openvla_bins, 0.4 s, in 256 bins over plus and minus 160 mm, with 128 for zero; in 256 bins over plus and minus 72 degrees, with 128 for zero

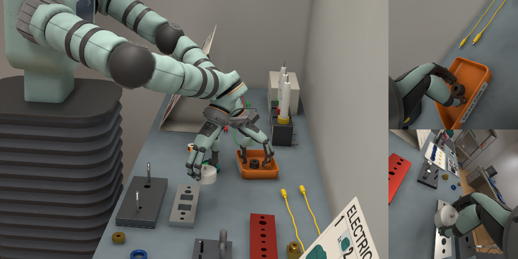R 24 97 1217, -4 92 39, -62 29 -73, 47, tips 15 9 104, 18 69 105, 3 68 105. L 169 89 1446, -3 92 39, -98 -11 17, 41, tips 12 -13 105, 18 -66 106, 3 -66 106. Base. Camera 672, 3 -92 -40

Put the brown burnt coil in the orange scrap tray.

128 128 128 128 128 128 101 128 128 128 128 128 128 128 128 128 127 127 128 128 128 128 135 128 128 128 128 128 128 128 128 128 128 128 128
